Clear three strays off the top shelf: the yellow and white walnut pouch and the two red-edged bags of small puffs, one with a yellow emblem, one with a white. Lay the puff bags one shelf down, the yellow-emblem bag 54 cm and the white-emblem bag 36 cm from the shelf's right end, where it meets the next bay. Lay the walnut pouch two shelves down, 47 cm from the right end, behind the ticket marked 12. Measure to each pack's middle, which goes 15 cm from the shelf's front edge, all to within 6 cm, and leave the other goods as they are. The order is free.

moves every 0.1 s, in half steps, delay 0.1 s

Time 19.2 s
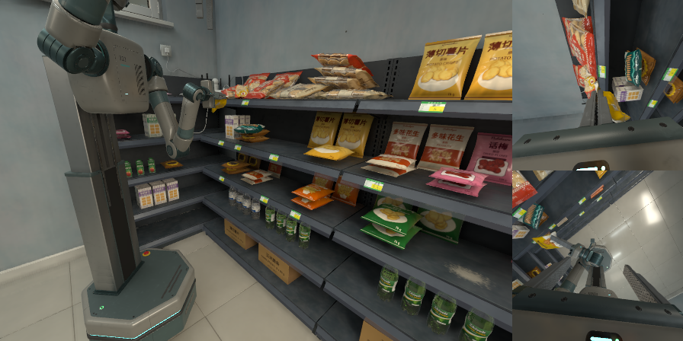C518 R449426511500600500493500400128e418381435 L457501571542502591505600496003e385568545

R498500500 L504638453507522495500e360528539
L508640455505522495500
L512638456504522497500
L517638457502522498500
L521640459500520500500e459504544
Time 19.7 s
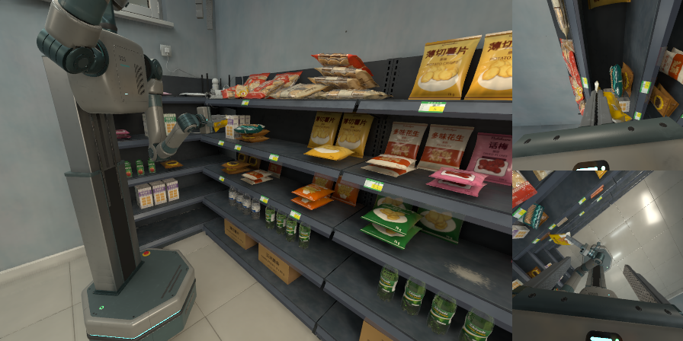C518 R449426511500600500493500400128e419381435 L459529562555495584509600500003e362572554

L525640460498520502500e475502538
L529638460496520503500e488502530
L535638463497520504500e497500523
L542638464497520504500e506500517
L548636467495520505500e516500514
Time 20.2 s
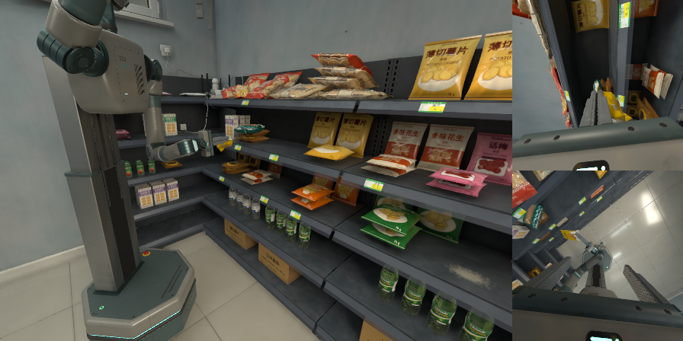C518 R449426511500600500493500400128e419381435 L464555554564496576508600498003e359572559

L555634473495520507500e526500513
L562632478493522509500e534500514
L573628484493524509500
L582622491491524509500
L593612504491526511500
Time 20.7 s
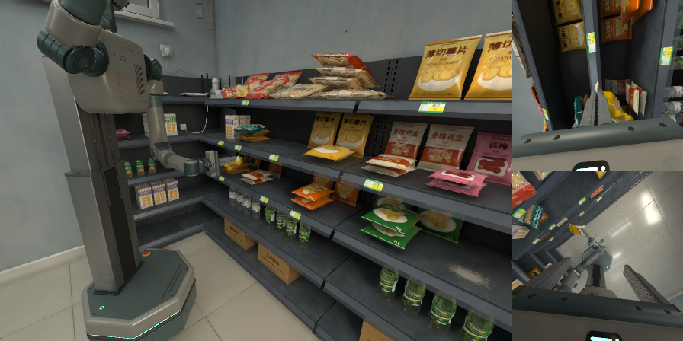C518 R449426511500600500493500400128e419381435 L478585549576501565503600494003e366572563

L603600515491526511500
L613586527493528511500
L620574537493528511500
L623560548493528511500
L624548554493528511500
